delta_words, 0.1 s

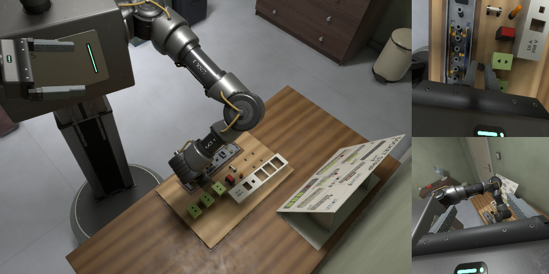R -246 465 493, 88 29 37, 36 8 -93, 110. L 39 1092 580, 30 93 23, 62 0 -79, 18. Camera 1157, 3 81 58, 100 -3 0

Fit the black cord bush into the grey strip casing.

R right 0 L right 2 down 2 near 3 cw 1
